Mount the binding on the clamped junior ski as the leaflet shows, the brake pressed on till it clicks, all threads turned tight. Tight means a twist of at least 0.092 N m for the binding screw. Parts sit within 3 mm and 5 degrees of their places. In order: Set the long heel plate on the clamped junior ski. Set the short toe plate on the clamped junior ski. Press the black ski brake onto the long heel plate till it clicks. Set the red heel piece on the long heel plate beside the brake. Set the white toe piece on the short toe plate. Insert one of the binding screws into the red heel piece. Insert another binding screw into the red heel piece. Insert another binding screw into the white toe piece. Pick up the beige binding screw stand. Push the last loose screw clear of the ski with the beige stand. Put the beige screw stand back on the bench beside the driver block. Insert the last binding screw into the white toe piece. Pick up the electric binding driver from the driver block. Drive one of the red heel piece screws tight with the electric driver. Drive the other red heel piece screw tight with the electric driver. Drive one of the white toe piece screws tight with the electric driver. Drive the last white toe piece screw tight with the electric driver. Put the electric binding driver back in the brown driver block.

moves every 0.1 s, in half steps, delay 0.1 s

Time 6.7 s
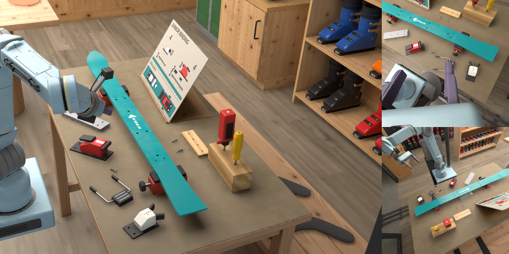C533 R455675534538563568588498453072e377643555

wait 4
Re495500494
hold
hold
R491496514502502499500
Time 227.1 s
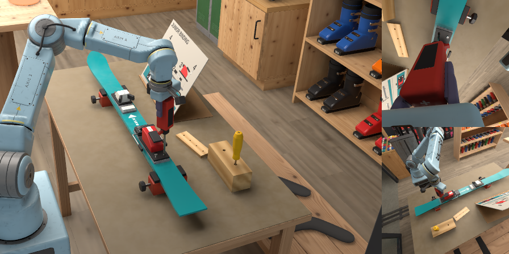C533 R488705579501600499442500419042e407642580

hold
R501500502500500500500
hold
hold
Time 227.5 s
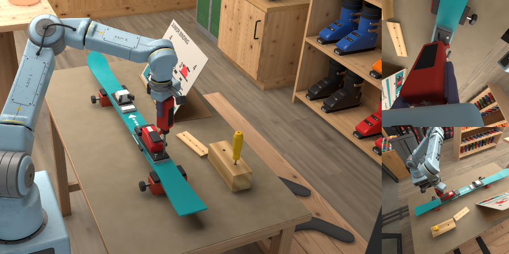C533 R488705579501600499444499417041e407642580

hold
hold
R500486500
R497472500
R485460494
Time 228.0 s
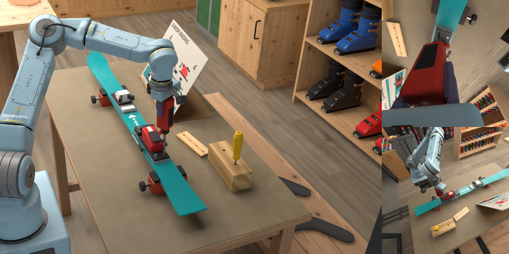C533 R488705579500600498444499417042e407642580

R471450484
R463448480
R473486488
R486502495
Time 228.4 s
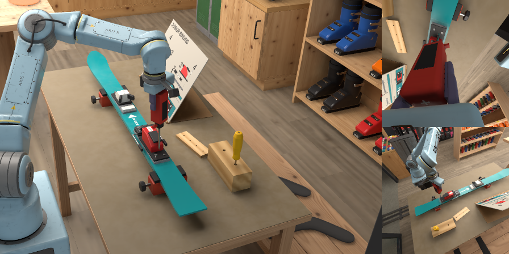C533 R482699576501600499442500418042e401637577

hold
hold
hold
hold
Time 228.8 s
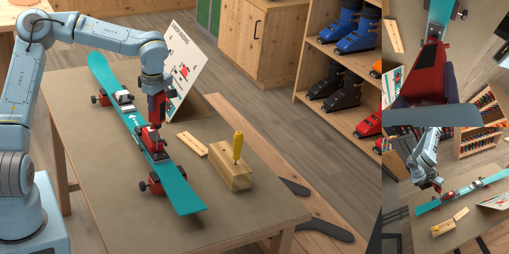C533 R482699576501600499442500418042e400637576

hold
hold
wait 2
R499508498
R498516497
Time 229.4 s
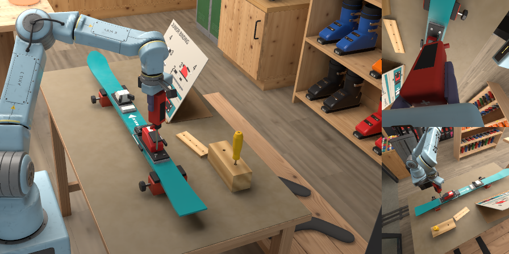C533 R482700576501600499442500418042e400638577

R499518498
R500516500
hold
R500502500
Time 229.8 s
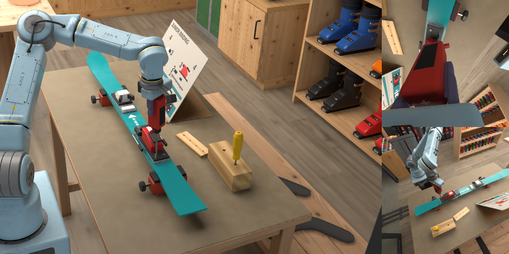C533 R482703576501600499442500418042e401639578

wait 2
R500504500
R500508500
R500512500
hold
R501514502
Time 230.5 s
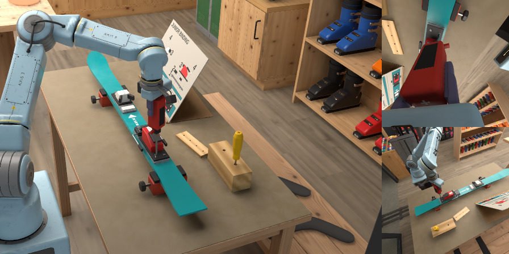C533 R481703575501600499442500418042e401639578

R501514502500502500500
R501514502
hold
R501512502
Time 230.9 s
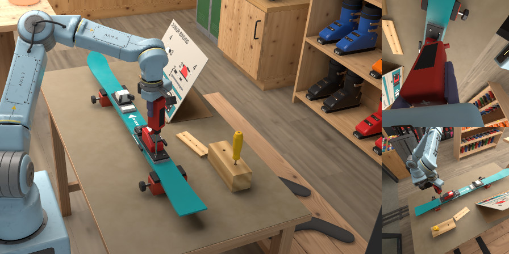C533 R481703576500600500442500419042e401639578

R501514502
hold
R501514502
hold
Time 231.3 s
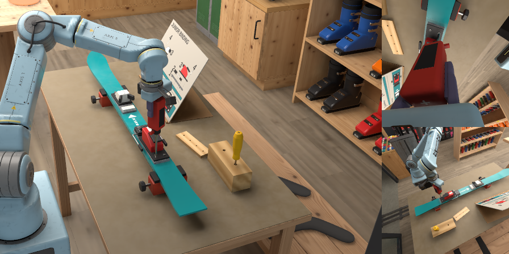C533 R481704576500600500442500419042e401639578

R501514502
hold
hold
R501514502
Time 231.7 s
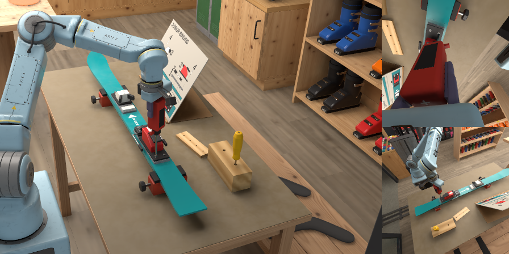C533 R481704576500600500442500419042e401640578

hold
R501514502499502498500
hold
hold
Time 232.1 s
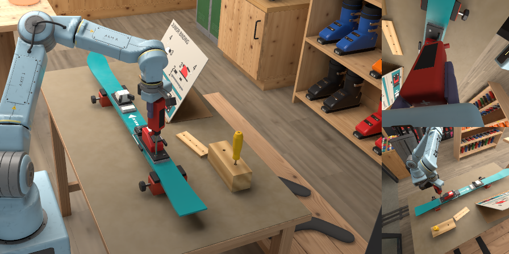C533 R481705576500600500441500419042e401640579

R501514502
hold
hold
R503512500
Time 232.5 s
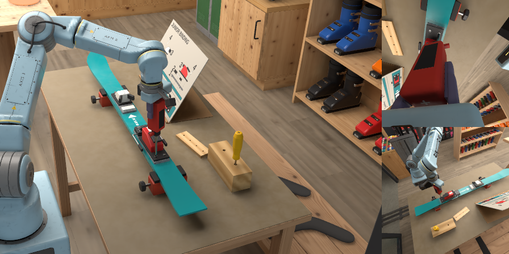C533 R481705576500600500441500419042e401640579

R503514500
hold
R501514502497504500500
R501500502500502500500
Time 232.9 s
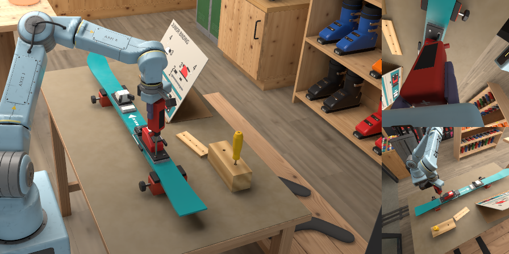C533 R481705576501600500443500418042e401640579

hold
hold
hold
hold
R500488500
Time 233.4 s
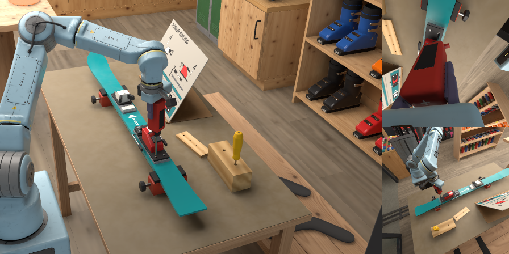C533 R481705576500600500443500418042e401640579

R500476500
R502466499
R500454497
R496448495
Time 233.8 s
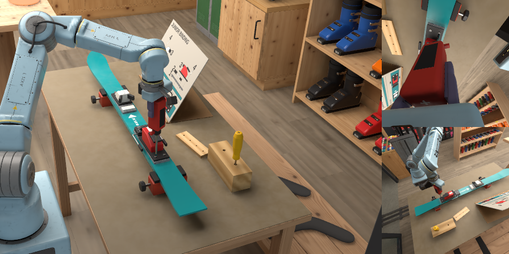C533 R482700575501600500442500418042e401638577

R492470499
R476478491
R457484480
R458492481
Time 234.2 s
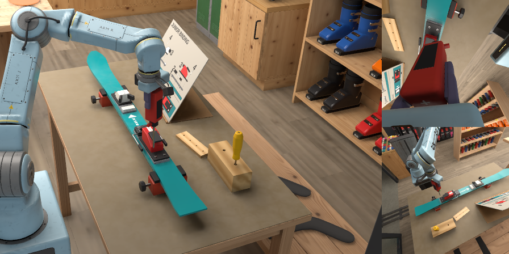C533 R477695573501600500442501418042e395634574

R470498487
R484500492
hold
hold
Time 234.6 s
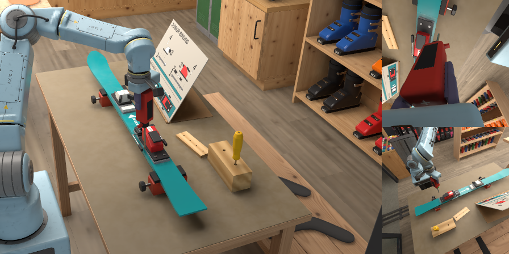C533 R472695571501600500442500418042e391633573

hold
B500501500
B500507500
B500519500
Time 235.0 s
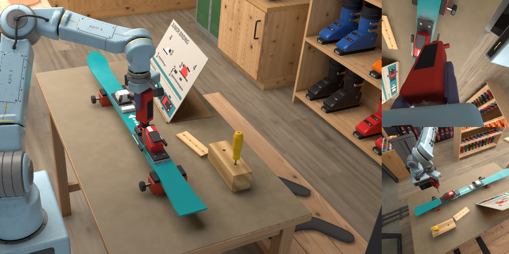C533 R472695573500600500442500418042e391633574

B500533500
B500545500
B500554501
B500558501
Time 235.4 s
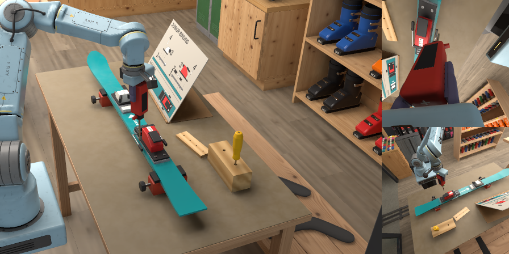C533 R465695589500600500442500418042e384633590

B500559500
B500557500
B500552500
B500543500
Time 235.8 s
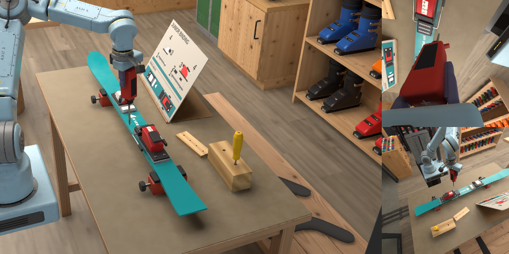C533 R454695611501600500442500418042e373633613

B500531500
B500518501
hold
hold
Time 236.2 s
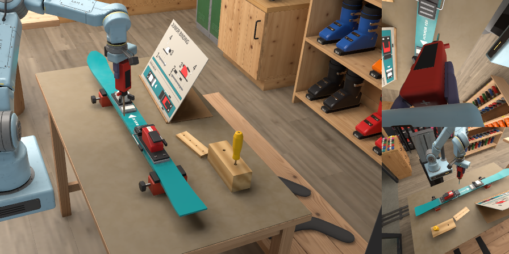C533 R450695620501600500443500418042e369633621

hold
hold
hold
hold
R499482506500498500500
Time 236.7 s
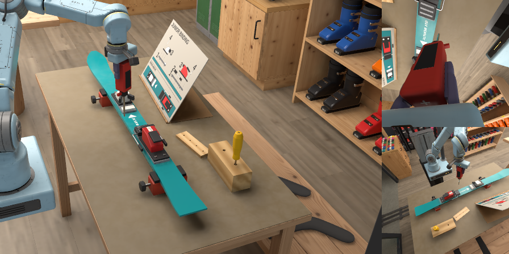C533 R451695619500600500442500418042e369633620

R498468517500496500500
R495474546500488500500
R493490580500480500500
R489498608500474500500
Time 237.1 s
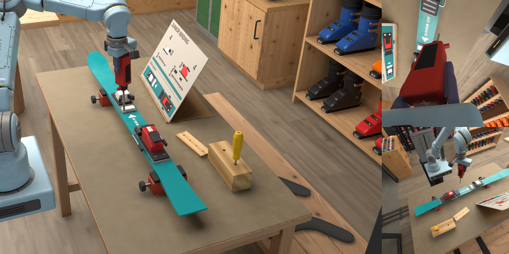C533 R450690629500600500450500413042e369633620

R486498615502472499500
R487498617502470499500
R489498618500470500500
R488498621500470500500
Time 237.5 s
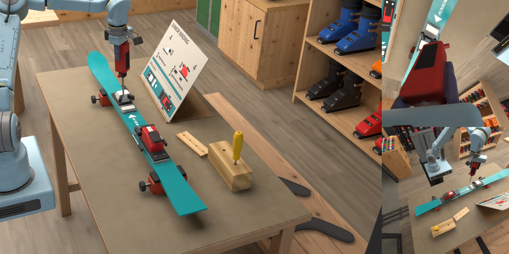C533 R447690651501600499467500405042e371638625

R489500618502470499500
R489512603502474499500
R493524580500480500500
R496532548500488500500
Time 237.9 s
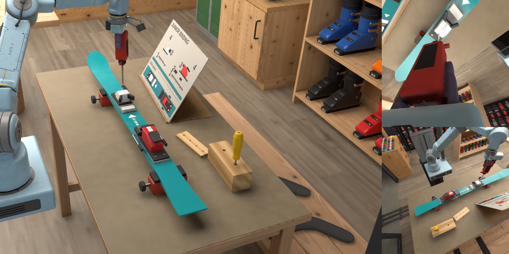C533 R445692675501600499487499401042e377646631

R499532518
R500520503
hold
hold
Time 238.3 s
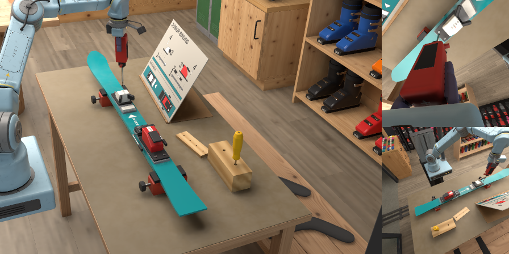C533 R444698679501600499491499400042e377649633

hold
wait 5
R500506500
R500514500
R498514501
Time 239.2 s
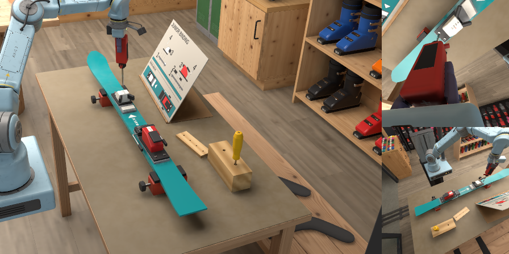C533 R444700679501600499490499400042e376649634

R498512501
R500510500
R500510500
hold
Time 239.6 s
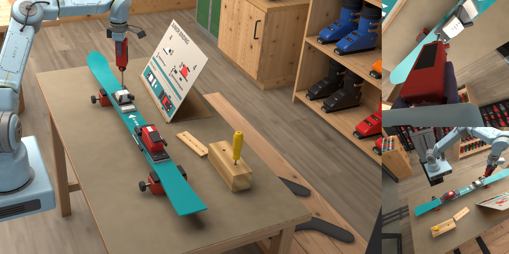C533 R444703679501600499491499400042e376651635

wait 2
R500502500
R500508500
R500512500
R500516500500500500500
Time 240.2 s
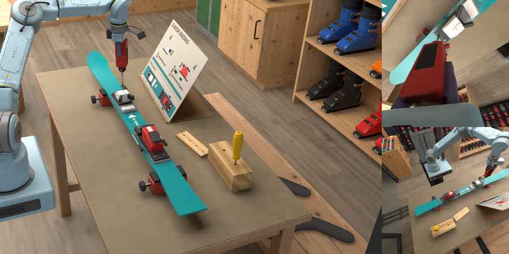C533 R444703679501600500491500400042e375651635

hold
hold
R502518503
hold
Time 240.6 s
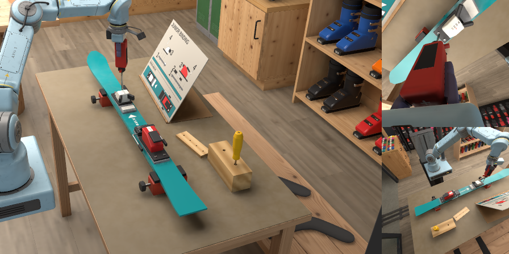C533 R444703679500600500491500400042e376651635

hold
R501516502496502498500
hold
R503514500
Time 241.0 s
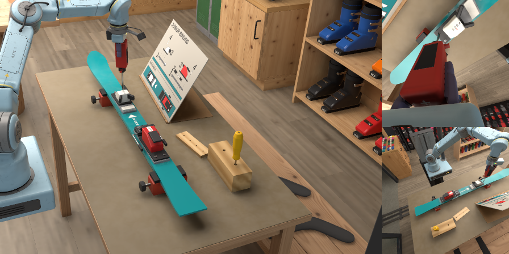C533 R444704679501600500490500400042e375651635

R503516500
hold
R501516502
hold
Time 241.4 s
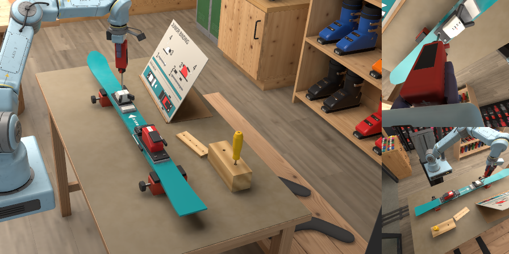C533 R444704679500600500490500400042e375651635

R501518502
hold
hold
R503516500
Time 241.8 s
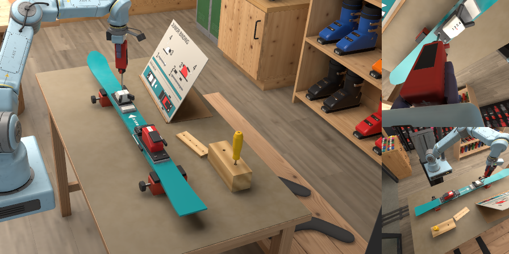C533 R444705679501600500490500400042e375652635

R503516500499502498500
R503518500
hold
R501516502
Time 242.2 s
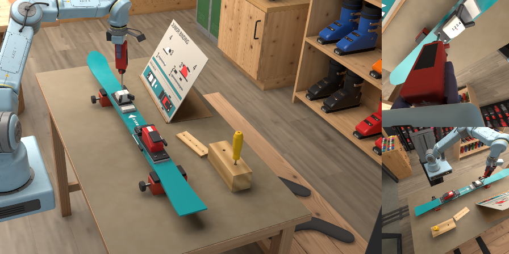C533 R444705679501600501490501401042e375652635

R501516502
R501516502
R503518500497502500500
hold
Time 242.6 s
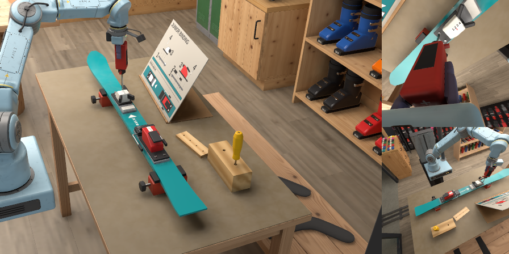C533 R444705679501600500490501401042e375652636

hold
R501516502
R501518502
R501500502500500500500
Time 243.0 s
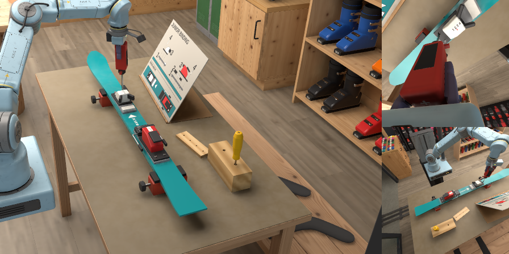C533 R444706679501600500491501400042e375652636

hold
hold
hold
hold
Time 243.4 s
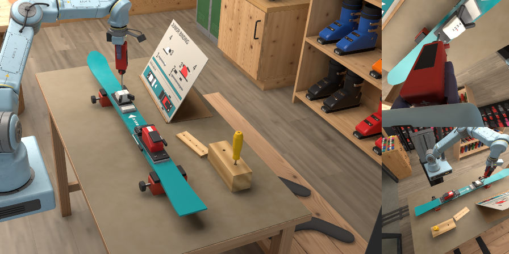C533 R444706679501600500492500400042e375652635

R500484500
R499470498
R487460492
R471450484
R463446480
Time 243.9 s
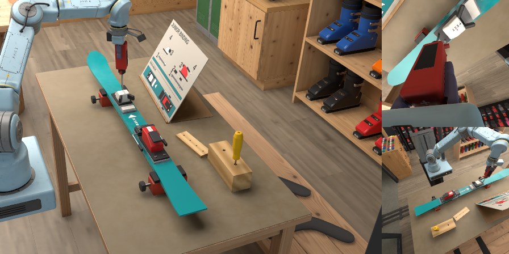C533 R443704679501600500491500400042e372649634

R470474483
R485504496
hold
hold
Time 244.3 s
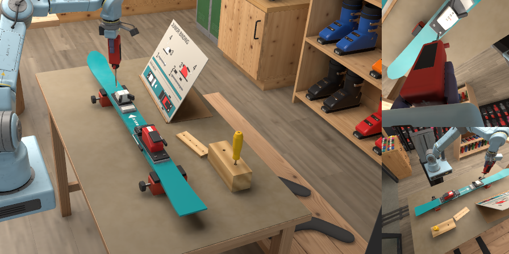C533 R437698676501600500490500400042e368647632

hold
hold
hold
hold
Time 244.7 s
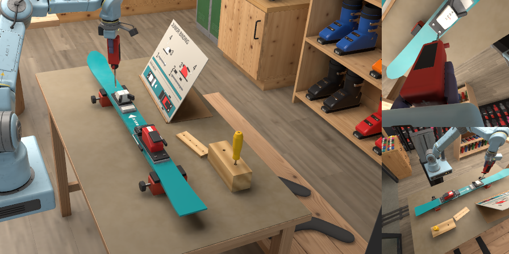C533 R437699676501600500491500400042e368647632

R498498501
hold
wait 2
R500508500498500501500
R500518500
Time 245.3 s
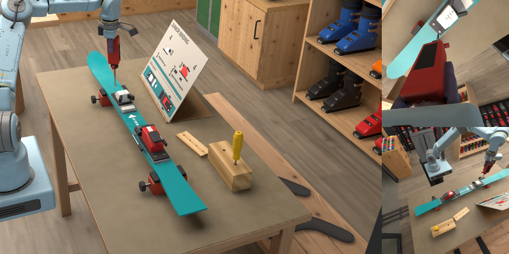C533 R437699676500600500491500400042e368647632

R500522500
R500516500
R500508500
hold
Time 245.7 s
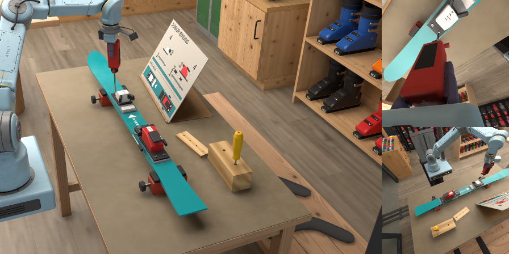C533 R437703677500600499491499400042e368649634

R500498500
hold
R500500500
R500504500
R500510500
R501512502
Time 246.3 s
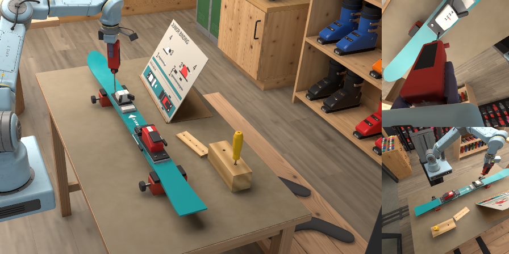C533 R437703676500600500491500400042e368649634

R501516502
hold
R500516503
R500516503
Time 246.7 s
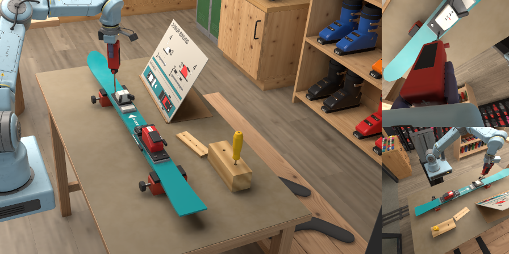C533 R437703676500600500491500400042e368649634

hold
R501518502
hold
hold
